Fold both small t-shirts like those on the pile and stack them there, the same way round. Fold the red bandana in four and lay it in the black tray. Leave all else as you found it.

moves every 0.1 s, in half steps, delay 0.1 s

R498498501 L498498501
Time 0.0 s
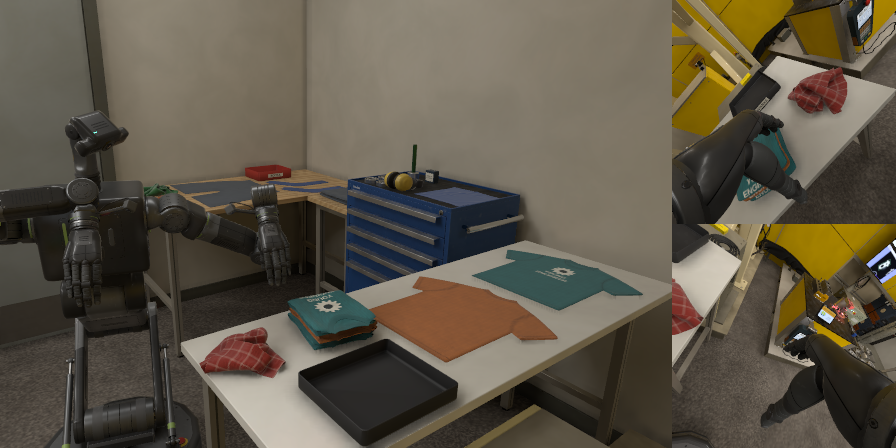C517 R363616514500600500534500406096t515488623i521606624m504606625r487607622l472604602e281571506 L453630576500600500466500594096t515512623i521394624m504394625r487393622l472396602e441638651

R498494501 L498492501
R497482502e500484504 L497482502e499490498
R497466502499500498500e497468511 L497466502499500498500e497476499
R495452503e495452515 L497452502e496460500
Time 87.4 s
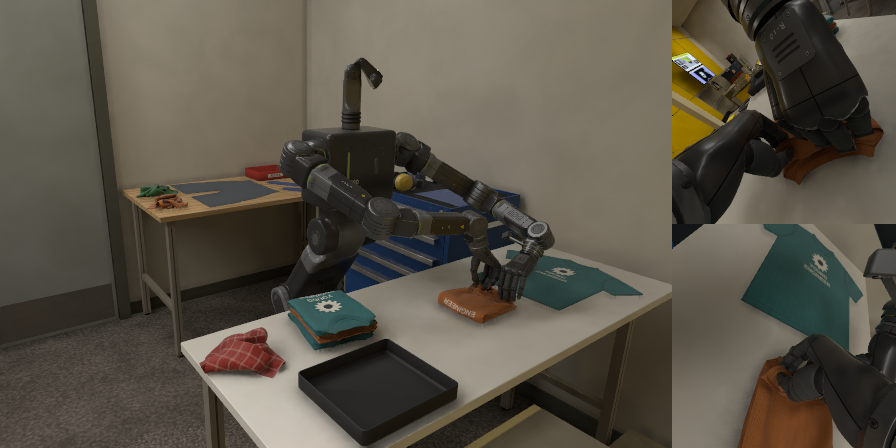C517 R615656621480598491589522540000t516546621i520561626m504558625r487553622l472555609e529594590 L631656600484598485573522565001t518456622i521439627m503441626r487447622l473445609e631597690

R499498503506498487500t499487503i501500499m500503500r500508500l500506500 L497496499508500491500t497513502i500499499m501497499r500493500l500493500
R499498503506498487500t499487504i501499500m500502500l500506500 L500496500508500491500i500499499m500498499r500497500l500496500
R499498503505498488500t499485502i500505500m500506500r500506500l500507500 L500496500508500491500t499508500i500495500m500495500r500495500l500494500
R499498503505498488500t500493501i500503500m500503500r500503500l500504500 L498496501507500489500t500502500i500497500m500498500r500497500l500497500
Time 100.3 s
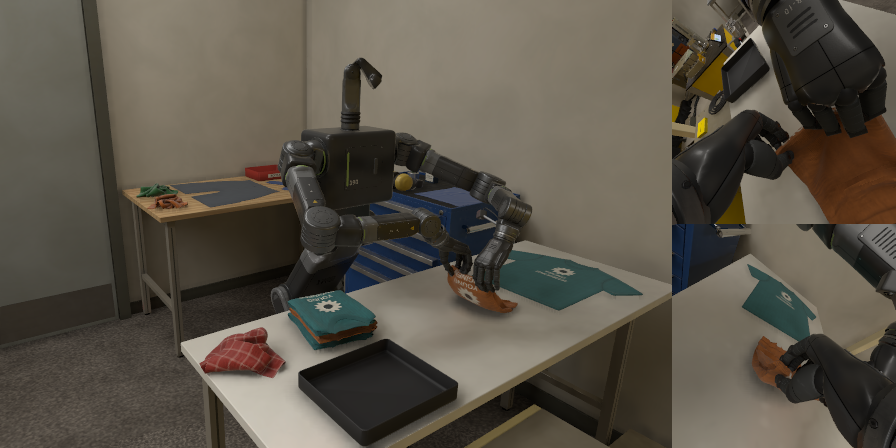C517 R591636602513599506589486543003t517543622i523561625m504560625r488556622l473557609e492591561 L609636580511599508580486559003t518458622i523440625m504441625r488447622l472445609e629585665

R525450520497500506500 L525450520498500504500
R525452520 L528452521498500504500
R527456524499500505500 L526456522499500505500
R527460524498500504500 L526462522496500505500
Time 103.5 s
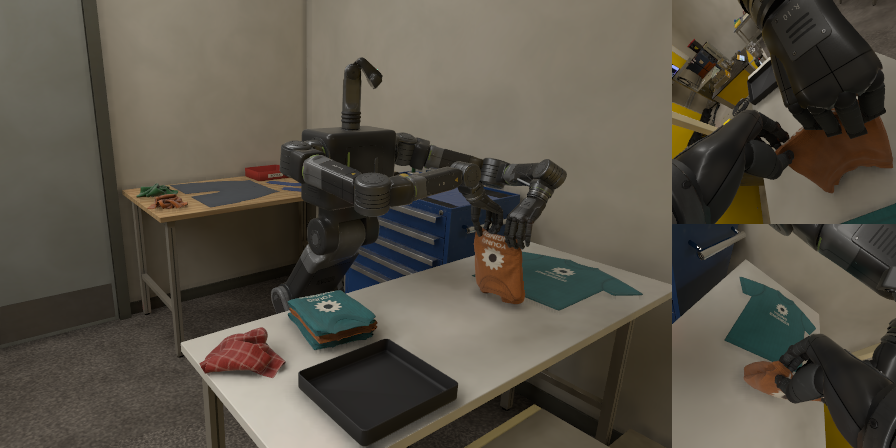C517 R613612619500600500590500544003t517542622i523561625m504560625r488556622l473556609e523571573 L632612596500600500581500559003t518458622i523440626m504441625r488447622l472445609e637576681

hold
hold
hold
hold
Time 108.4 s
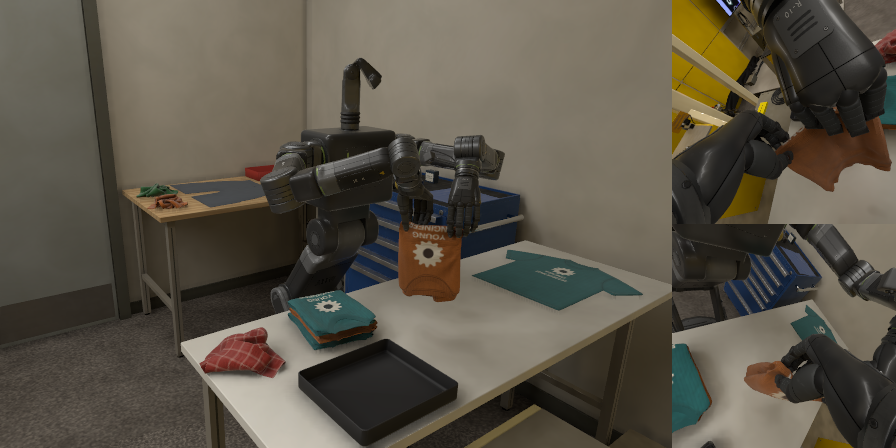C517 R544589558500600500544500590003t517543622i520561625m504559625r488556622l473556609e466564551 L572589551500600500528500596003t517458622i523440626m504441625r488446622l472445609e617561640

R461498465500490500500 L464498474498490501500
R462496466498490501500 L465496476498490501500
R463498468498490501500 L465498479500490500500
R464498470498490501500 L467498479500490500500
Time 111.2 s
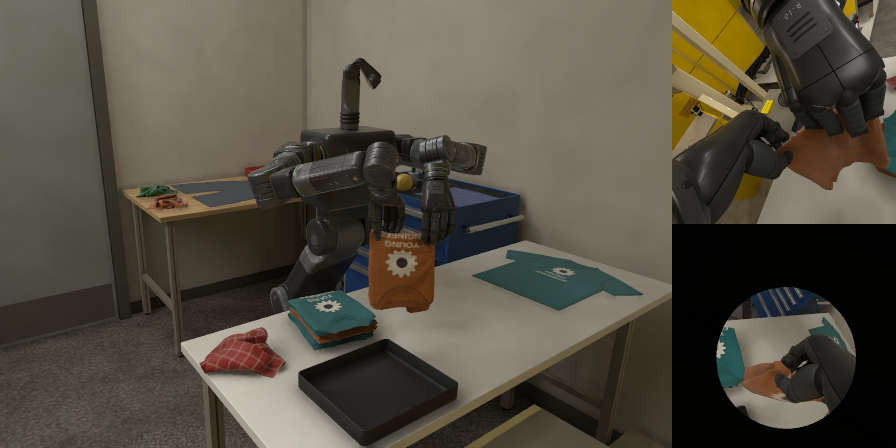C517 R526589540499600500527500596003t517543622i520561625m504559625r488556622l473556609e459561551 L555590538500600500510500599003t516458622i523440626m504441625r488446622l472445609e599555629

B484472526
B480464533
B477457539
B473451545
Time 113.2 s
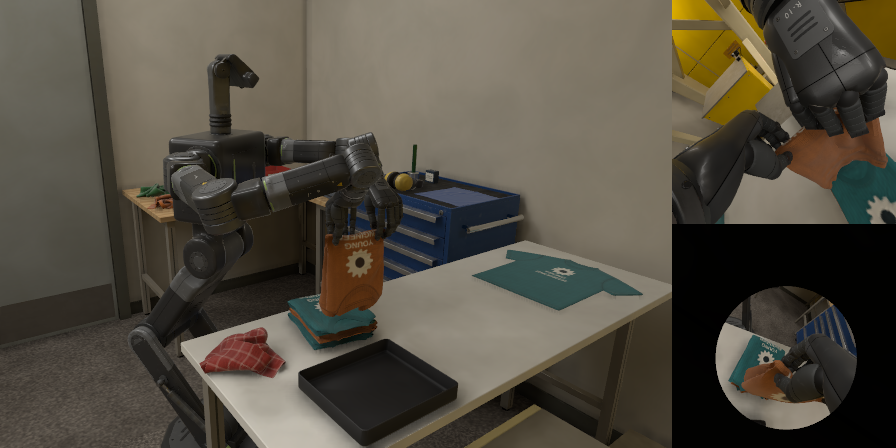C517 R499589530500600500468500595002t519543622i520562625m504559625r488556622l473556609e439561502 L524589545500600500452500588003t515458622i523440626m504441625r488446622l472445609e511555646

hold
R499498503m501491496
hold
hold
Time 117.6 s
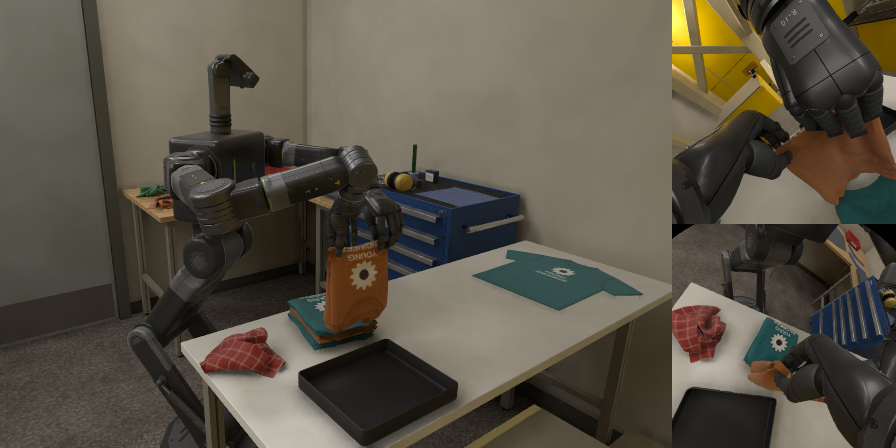C517 R502596526507598479469522593002t519543622i520561625m504558625r488555622l473556609e437561501 L527596541511598481454522586003t515458622i523440626m504441625r488446622l472445609e512564650

R501510495488500495500 L501508497490500494500
R501508497489500497500 L501508497491500496500
R501506497492500498500m501490496l500499500 L501506497493500495500i496521492
L500502500
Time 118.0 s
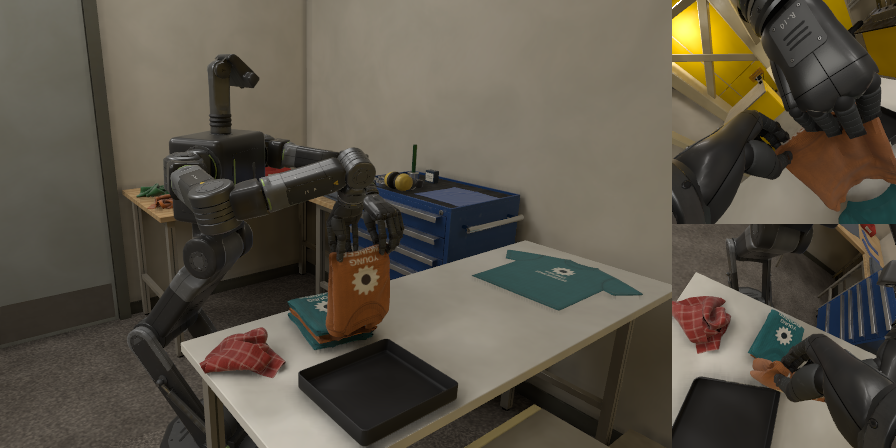C517 R502598524509596472470530591002t519543622i520561626m504558625r488555622l473556609e437562501 L527598539514596474455529584003t515458622i523440626m504441625r488446622l472445609e513567651

Lt504473486m501511495r500502500
Rr500498499 Ll501501500
hold
hold
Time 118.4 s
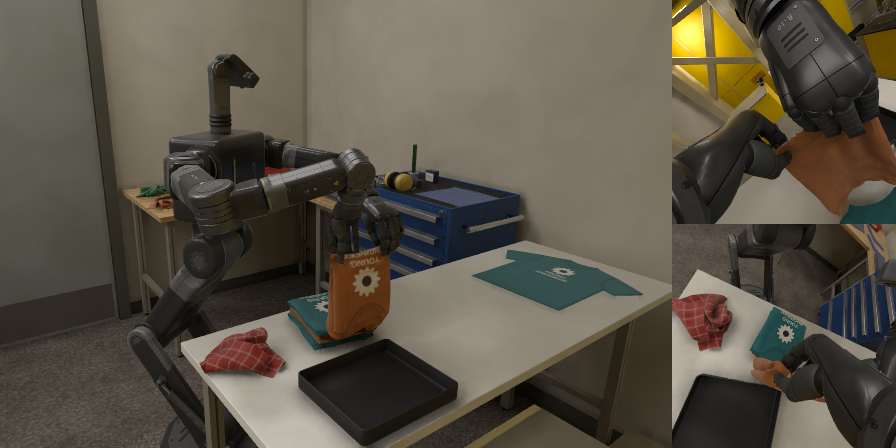C517 R502598524510595471470531590002t519542622i520561626m504558625r487555622l473555609e437562501 L527598539515595473455530584002t515458622i519440626m504441625r488447622l472446609e513568651

Ri500479492 Lr500501499
hold
Rt501528485
hold
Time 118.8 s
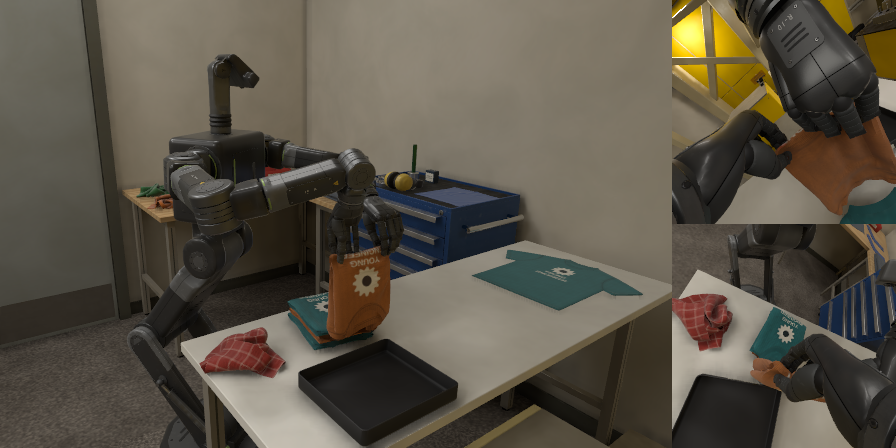C517 R502598524510595471470531590002t519542622i521561626m504558625r487554622l473555609e437562501 L527598539515595473455530584002t515458622i519440626m504441625r487447622l473446609e513568651

hold
hold
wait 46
R494508506 L497508506
R491516508 L493516508
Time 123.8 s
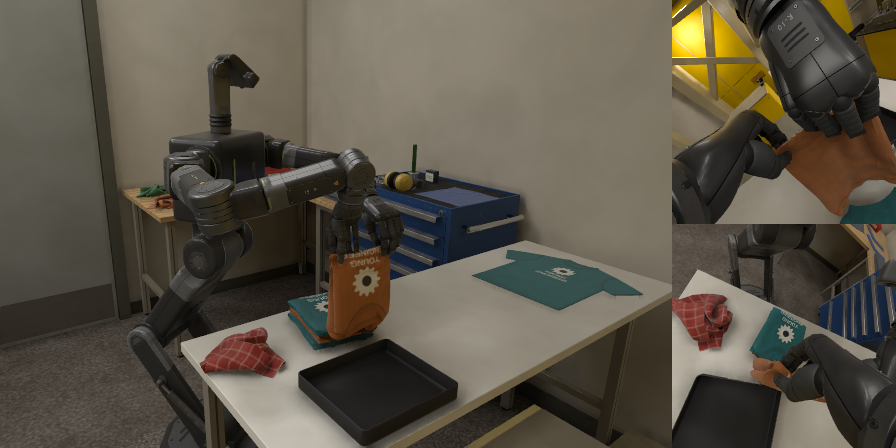C517 R502598524510595471470531590002t519542622i521561626m504558625r487554622l473555609e437562501 L527598539515595473455530584002t515458622i519440626m504441625r487447622l473446609e513568651

R491516512 L492518514
R491510517 L492508518497500499500
R487504526 L490504527
R483500531497500499500 L483500531e508502526
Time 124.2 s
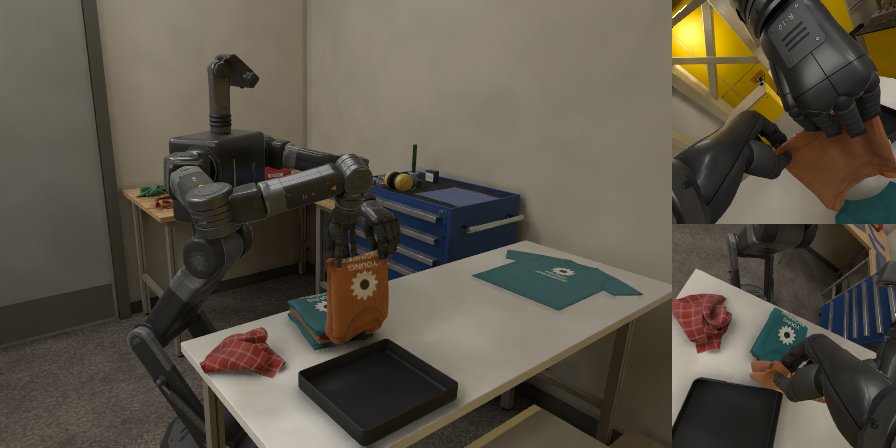C517 R501602527510595471470531590002t519542622i521561626m504558625r487554622l473555609e435563500 L525602542515595472455531584002t515458622i519440626m504441625r487447622l473446609e513571655

R479498535 L481498536e509500532
R477500536497500499500 L478500538497500499500e508504530
R478502538497500499500 L479502540
R478502538 L479504540497500499500
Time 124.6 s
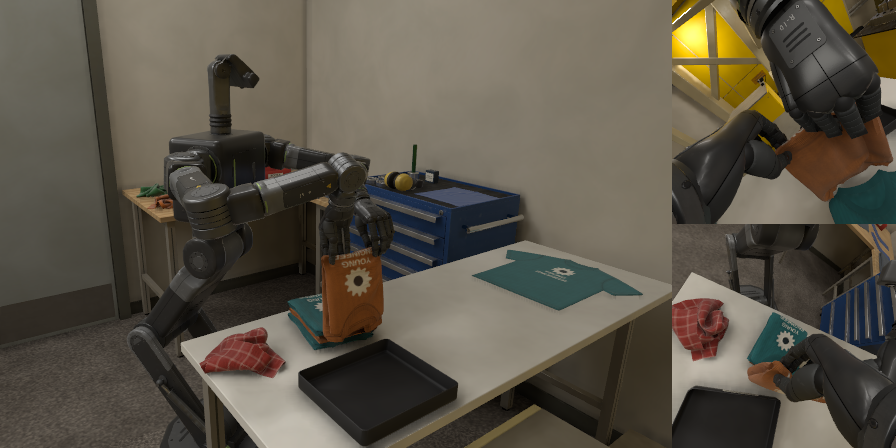C517 R497602533511595469470533590002t519542622i521561626m504558625r487554622l473555609e434564500 L522602548515594471455533583002t515458622i518440626m504441625r487447622l473446609e515572662

R478506538497502499500 L481506539499500498500i501522491
R478508538497502499500e494498497 L479510540499498498500
R479512540497500499500 L479510540499498498500
R479512540497500499500 L479512540497500499500
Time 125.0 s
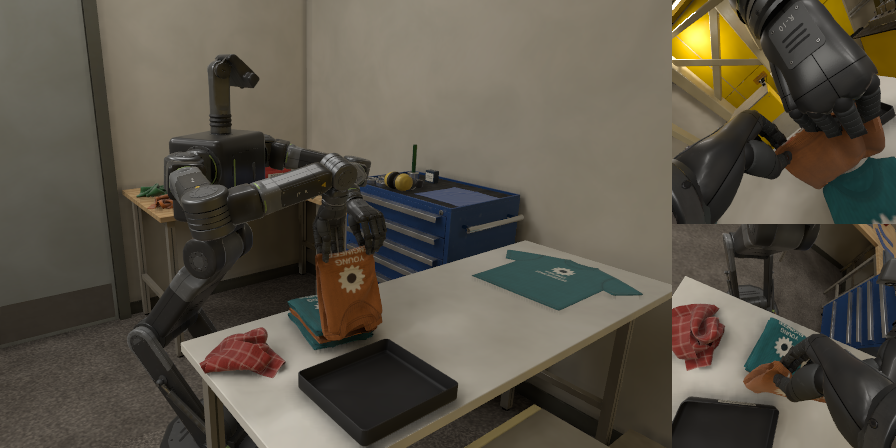C517 R493604540511594467470535589002t519542623i521561626m504558625r487554622l473555609e433564499 L518604556517594470455534583002t515458622i517440626m504441625r487447622l473446609e516574668

R479514540497500499500 L481514539497500499500
R480514537497500499500 L482516538496500498500
R481514536497500499500 L481514536
R480516534497500499500 L481516536497500499500
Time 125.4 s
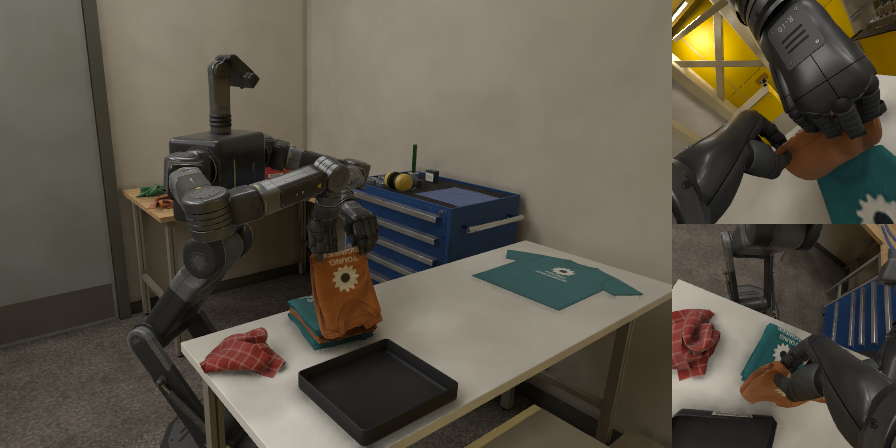C517 R489607547512593465470536588002t519542623i521561626m504558625r487554622l473555609e434565500 L514607563518593468456536582002t515458622i517440626m504441625r487447622l473446609e516578675

R479516533497500499500 L482516533497500499500
R481518532497500499500 L484518532497500499500
R483518531497500499500 L485518530496500498500
R485518530497500499500 L486518529e496512525
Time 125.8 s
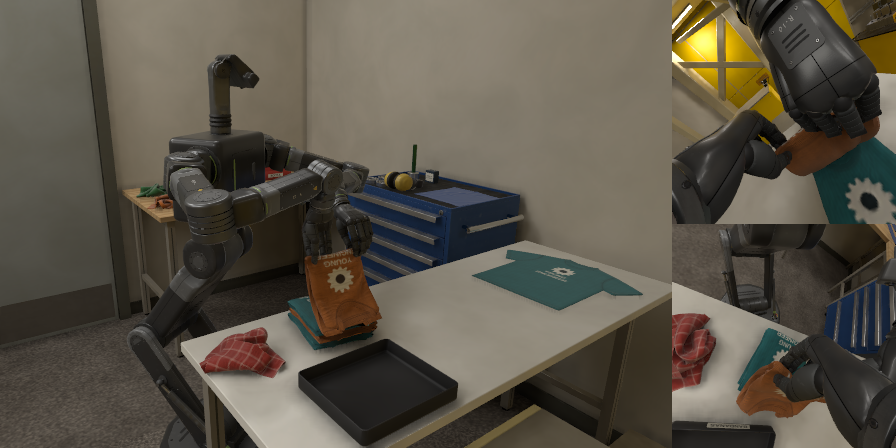C517 R486611553512592464471538588002t519542623i521561626m504558625r487554622l473555609e434567500 L511611568518592466456539581002t515457622i517440626m504441625r487447622l473446609e515583681

R485516527497500499500 L487516526
R486516524497500499500 L486514524497500499500
R487516521497500499500 L487516521
R489514518 L490514519
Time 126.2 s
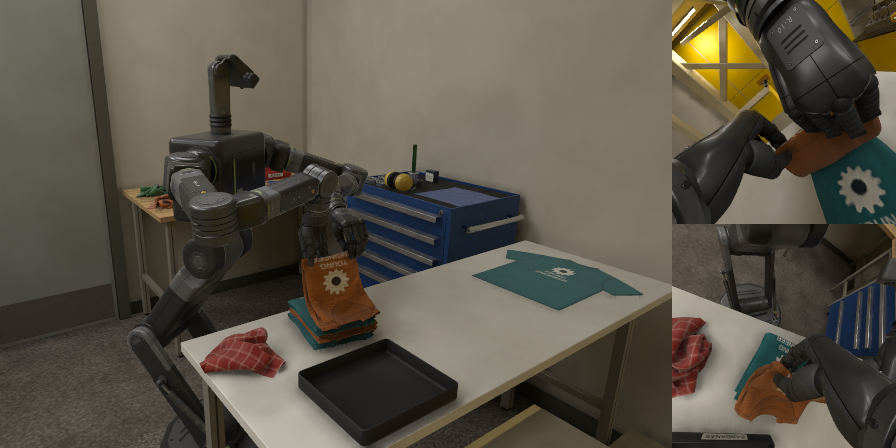C517 R483615558513592462471540587002t519542623i521561626m504558625r487554622l473555609e436569501 L508615573519592465457540581002t515457622i517440626m504441625r487447622l473446609e514585685

R493508511 L494506513499500498500
hold
L499498503
hold
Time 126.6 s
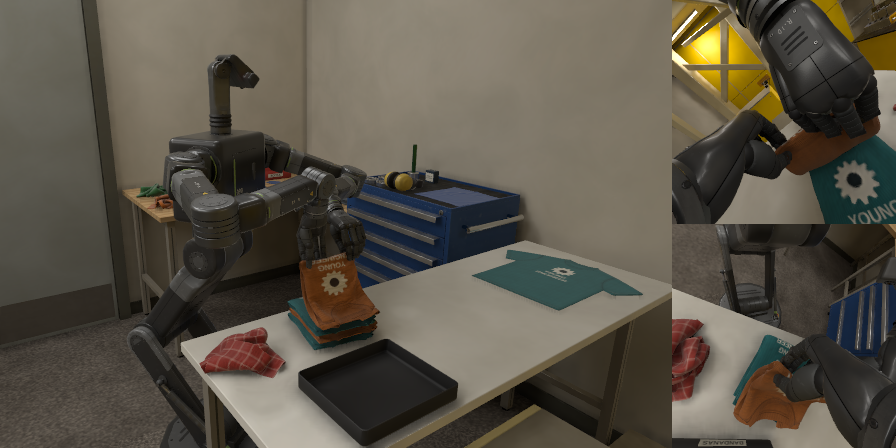C517 R483616559513592462471540587002t519542623i521561626m504558625r487554622l473555609e436570501 L508616574519591464457541581002t515457622i517440626m504441625r487447622l473446609e513587687

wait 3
R493504508497500499500 L495504507
R487512514 L490512515497498499500
R485520522497500499500 L487520521
R486522524497500499500 L486522524496500498500
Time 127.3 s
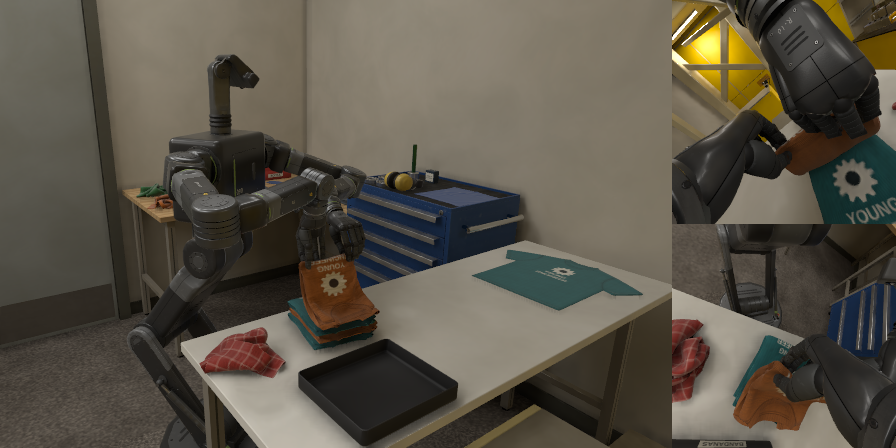C517 R482618560513591461471541586002t519542623i521561626m504558625r487554622l473555609e436571502 L507618575520591464456541580002t515457622i517440626m504441625r487447622l473446609e512589689

R485526527495500499500 L487526526
R485528527 L486530529496500498500
R484530528496502498500 L485530527
R485532527497500499500 L486532529496500498500
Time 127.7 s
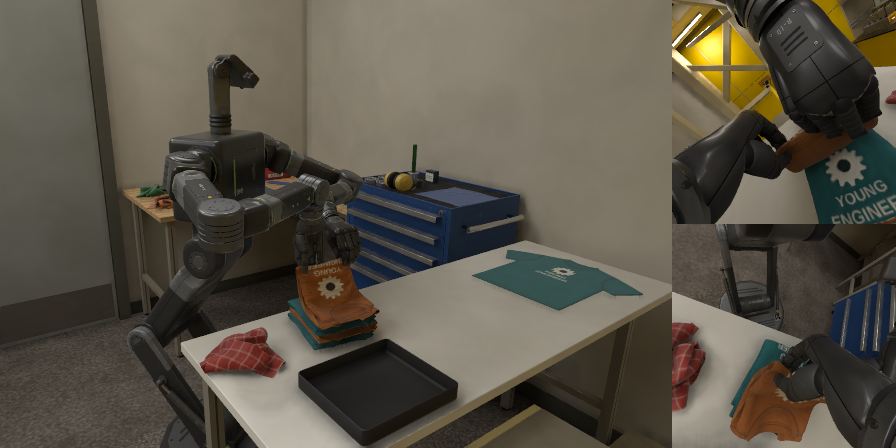C517 R479623565514590459471544585002t519542623i521561626m504558625r487554622l473555609e439574504 L504623580521590462457544579002t515457622i517440626m504441625r487447622l473446609e509594694

R484534528496500500500 L485534527496500498500e481522532
R484536525495500499500 L485536527496500498500
R484538525 L486536524496500498500
R485538522496500498500e510516510 L488536523
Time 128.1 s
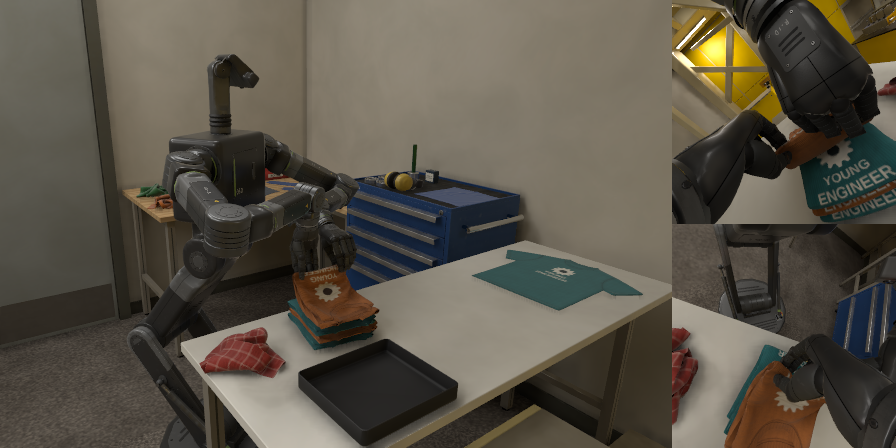C517 R477630570515588456472547584002t519542623i521561626m504558625r487554622l473555609e442578506 L501630585522589460458546578002t515457622i517440626m504441625r487447622l473446609e505599700

R487536521 L489536520497500499500
R489534520497500499500 L490534519495498499500
R489534518497500499500 L490534519
R491532517497500499500 L491530517
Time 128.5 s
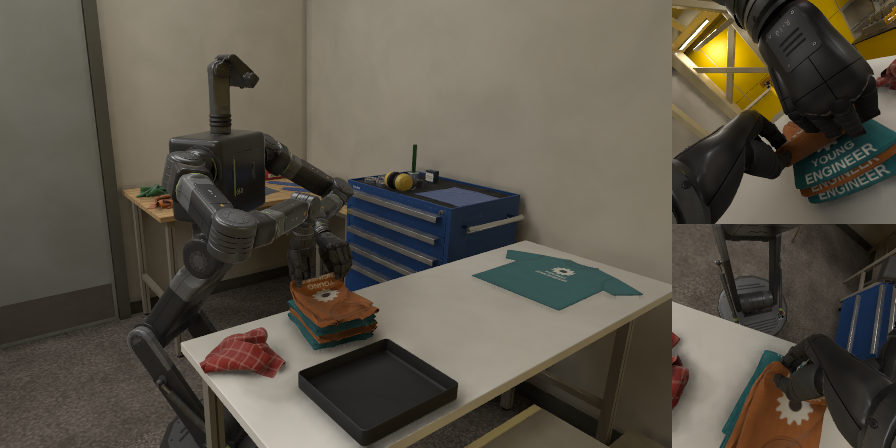C517 R475638574515588454472548583002t519542623i521561626m504558625r487554622l473555609e444581509 L499638589523587457458549577002t515457622i517440626m504441625r487447622l473446609e500604705

R491528512497500499500 L494528513499500498500
R493522511 L494524510
R495514507 L495514507497500499500
hold
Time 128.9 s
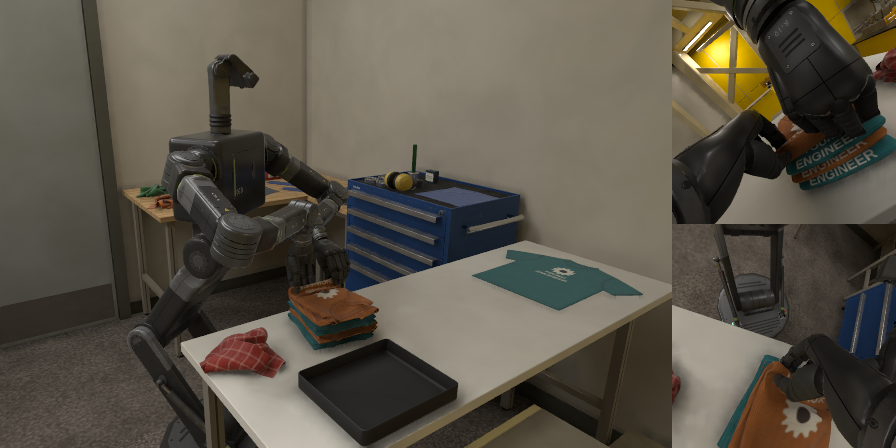C517 R473643576516587453472550582002t519542623i521561626m504558625r487554622l473555609e445584510 L498643591524587457459550576002t515458622i517440626m504441625r487447622l473446609e497607708

hold
hold
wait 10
R497500499503502501500t500526487i499480492m500491496 L500500500505500501500t504475488i503520492m500510496
R499498498508502502500t498513495i500488496m500496498r500502500l500503500 L502500499509500504500t502488495i503514495m500506498r500497500l499496500
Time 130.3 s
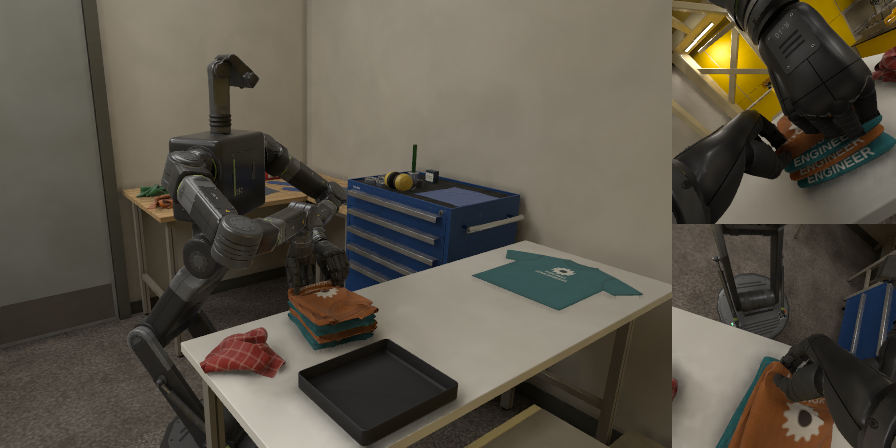C517 R473643576516587453472550582002t519542623i521561626m504558625r487554622l473555609e444584510 L498643591524587456459550576002t515458622i517440626m504441625r487447622l473446609e497607708

R498498501511500503500t497497501i501496499m500500499r500505500l500506500 L501498502510500506500t500503501i502504498m500501499r500494500l500494500e521478488
R499500503512500505500t497492502i501499500m500502500r500506500l500506500 L498500504511500507500t499508502i500500499m500499499r500493500l499492500
R499502505511500503500t496489501i500503499m500505500r500508499l500507500 L496500505510500506500t499511502i501496500m500496500r500492500l500493500
R499500505511500503500i500501499m500503500r500503500l500503500 L496500505510500506500i501498500m500497500r500496500l500496500
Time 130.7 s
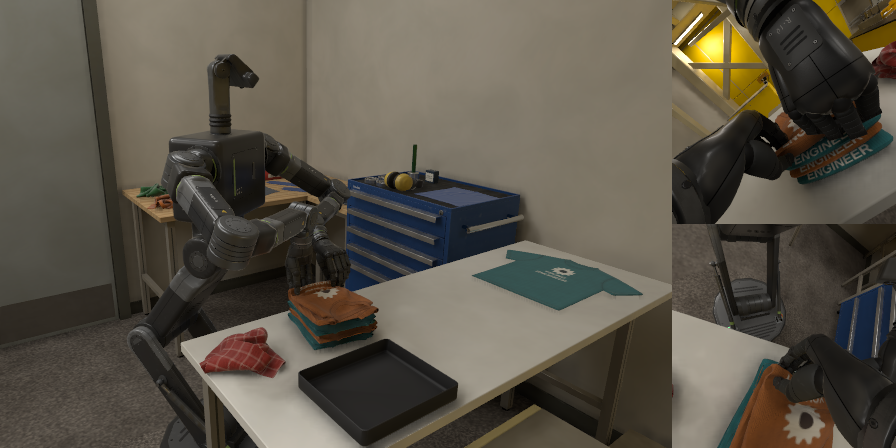C517 R473644577513590459471543586009t516536624i521560626m504560625r487560622l473561609e442585509 L498644592520590462457543579010t515465624i521440625m504440625r487440622l472439609e500603706

R497500506511500503500t498490500i500505500m500505500r500505500l500506500 L496500505510500506500t499510500i501494500m500494500r500495500l500494500
R496500505512500505500t500497500i500502500m500502500r500502500l500503500 L496498505510500506500t500502500i500497500m500496500r500498500l500497500
R498500504512500505500t501496500i500506500m500505500r500505500l500506500 L496498505512500505500t500503500i500494500m500493500r500494500l500494500
R499498505511500503500m500504500 L497498506512500505500i499497500m500497500r500496500
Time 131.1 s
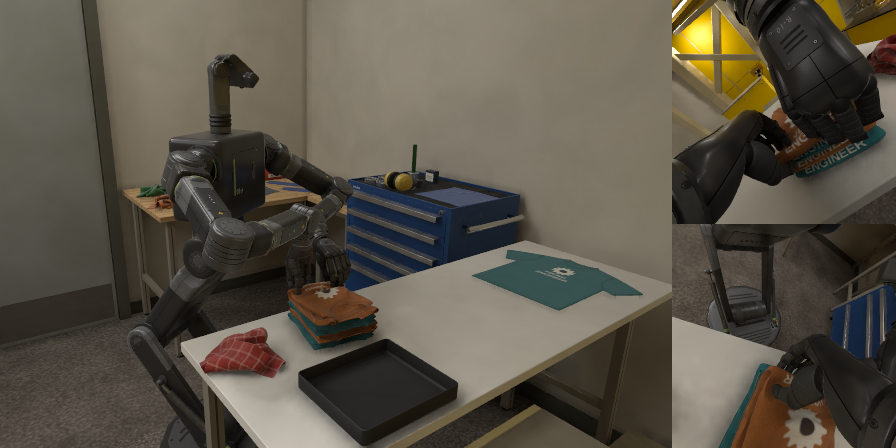C517 R472644578511594466470535589022t514527624i521564625m504565625r487565622l473567609e439585507 L497644593517593469455536582024t515473625i521434625m504434625r487435622l472433609e503601704

R494500510508500502500 L494498510507500505500
R491500517 L490500515
R487502521l500501500 L489502520
R485502527 L486502524
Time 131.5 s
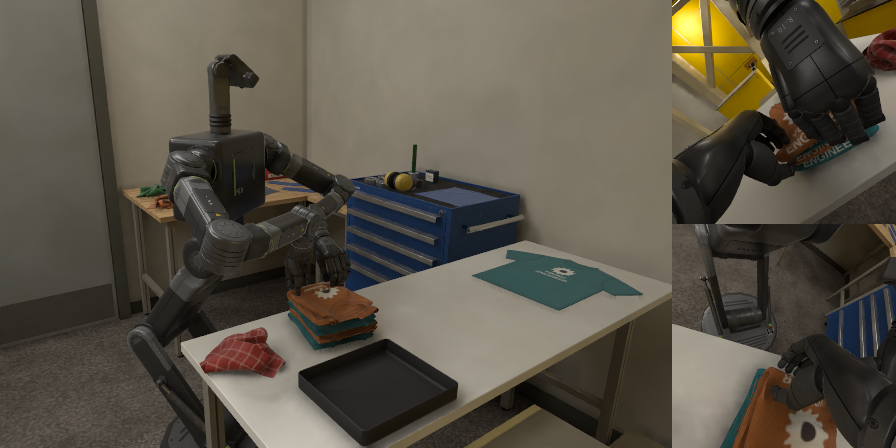C517 R472644581510595471470531590028t515525624i521568625m504568625r487568622l473570609e439587508 L496644595515595473455531584028t515474625i521432625m504431625r487431622l472429609e503600705

R484502528 L485502527
R485502530t500501500 L482502529
R483502531 L482502533
R481500532r500501500 L483502531t500501500r500499500
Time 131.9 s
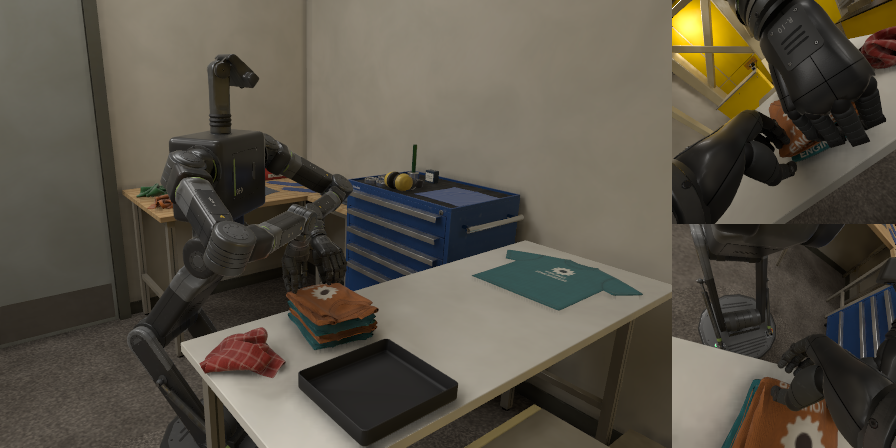C517 R469645586510595471470531590029t515525624i521568625m504568625r487568622l473571609e442589510 L493645601515595473455531584028t515474625i521432625m504431625r487431622l472429609e500600710

R486498524503500501500 L488500523503500501500
R490494515508500502500t500499500i500501500m500501500l500501500 L490494515506500503500i500499500m500499500l500499500
R495490507511500503500 L495488507510500506500
R496484505511500503500m500501500r500501500 L498482504510500506500t500501500r500499500l500499500e523474487
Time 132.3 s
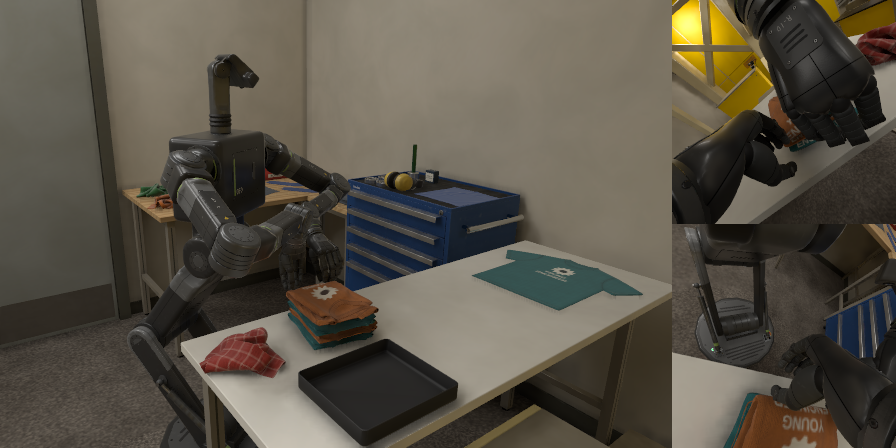C517 R466645591509596474470528591029t515525624i521569625m504569625r487569622l473571609e442590511 L491645606513596475454528584029t515475625i521431625m504431625r487431622l472429609e500599712

R498478504511500503500t500499500 L499478503510500506500e523472484
R498474504511500503500i500501500m500501500l500501500 L498474504510500506500i500499500l500499500
R498472501511500503500 L498472504510500506500
R498470501509500504500t500499500r500501500 L498470501509500504500t501501500m500499500
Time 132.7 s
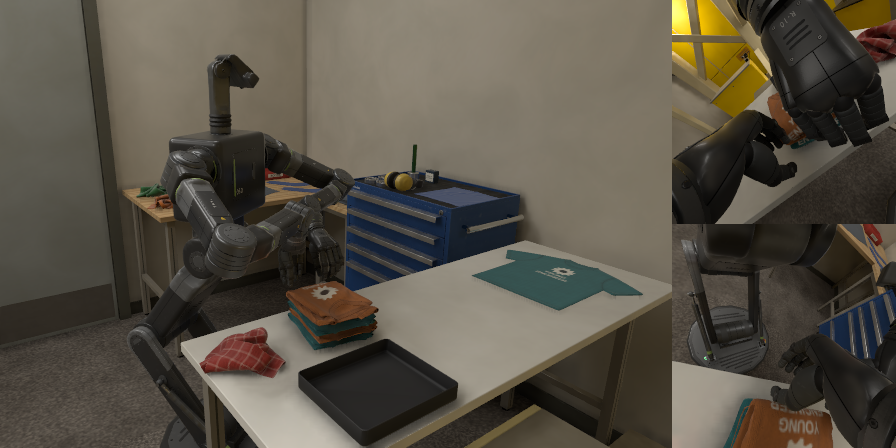C517 R466641592507598481469520593031t515524624i521570625m504570625r487570622l473572609e440589509 L490640606509598482453520586030t514476625i521430625m504430625r487430622l472428609e504594710

R500472500509500504500 L500472500509500504500
R500474500506500503500 L499474498506500503500
L498484501504500502500
L498492501
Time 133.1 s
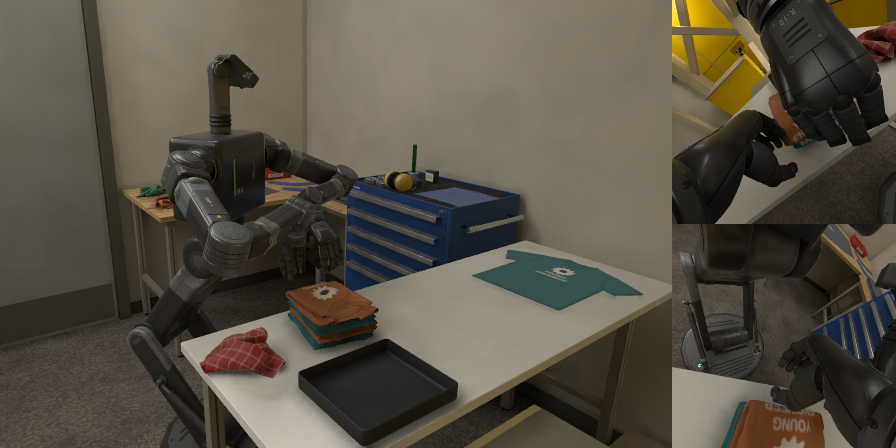C517 R465635592505599486469514594032t515523624i521570625m504570625r487571622l473572609e440587508 L490636607507599487453514587032t515477625i521430625m504429625r487430622l472428609e507590707

R498498501
hold
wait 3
R502500499 L499500498
hold
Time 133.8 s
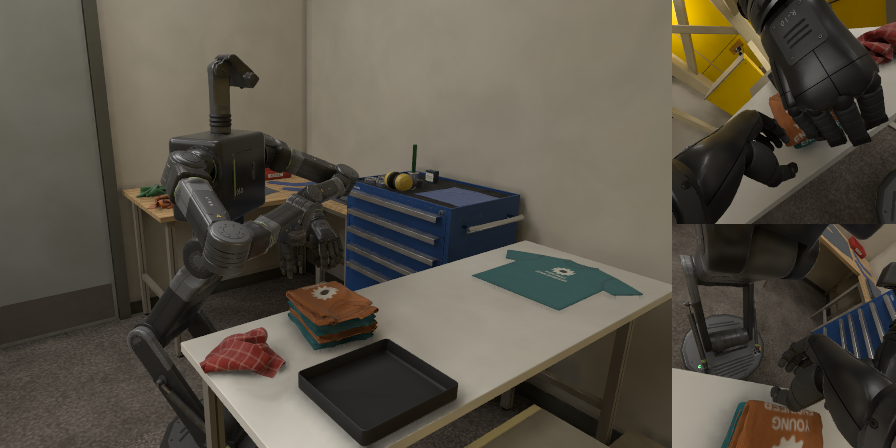C517 R465635592505599486469514594032t515523624i521570625m504570625r487571622l473572609e440587508 L490635607507599488453514587032t515477625i521430625m504429625r487430622l472428609e507590707

hold
L500498500
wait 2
R507490508503504501500 L509492508503502501500
R513482515505508501500 L521484516504504502500
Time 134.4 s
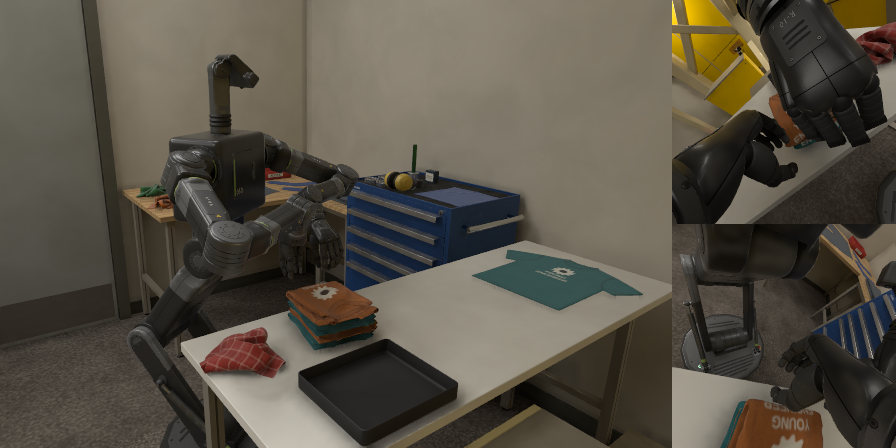C517 R466635592504599486469514594032t515523624i521570625m504570625r487571622l473572609e440587508 L490635606506599488453514587032t515477625i521430625m504429625r487430622l472428609e507589707

R519474521508512502500 L531476522505506501500
R521474525508512502500 L533476525506506503500
R523476528510514501500e517494509 L537478527506506503500
R525482532510514501500 L538480526506508503500
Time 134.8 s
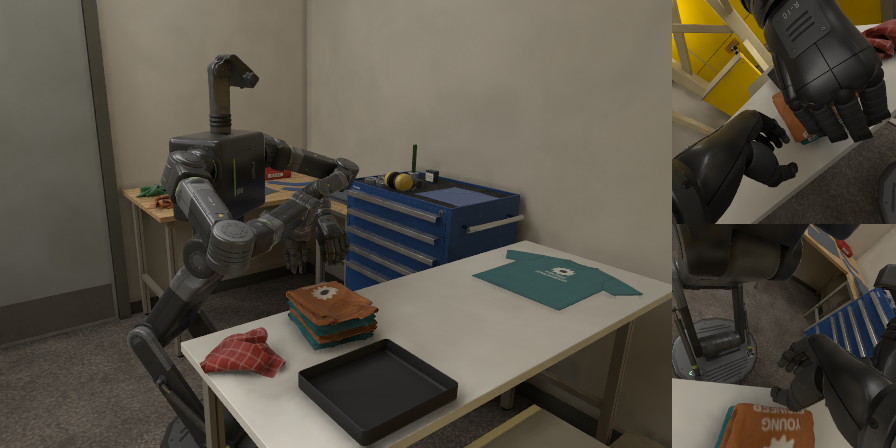C517 R470631596502600491476509597032t515523624i521570625m504570625r487571622l473572609e443587510 L496631611504600492456509589032t515477625i521430625m504429625r487430622l472428609e507581714

R524490534505514501500 L541486527506510503500
R526494538503514501500l500501500 L544490528505510501500i500499500r500499500l500499500
R528498541502516499500 L547496530503510501500e488464535
R529498543502516499500 L550498531503512501500t500501500m500499500
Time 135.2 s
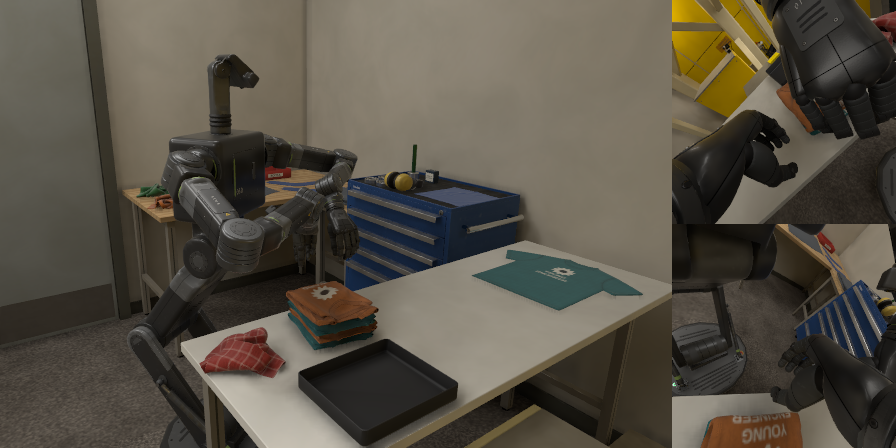C517 R475629603500600495486505599032t515523624i521570625m504570625r487571622l473573609e448587514 L505629617502600495462505592032t515477625i521429625m504429625r487429622l472427609e506574720

R529500546502516499500 L554498534501514502500
R530500548502516499500t500499500i500501500m500501500 L553498532500516500500r500499500l501499500
R532498551502516499500 L554498534502516499500
R530498552502516499500 L556498533502514499500t500501500i500499500l500499500
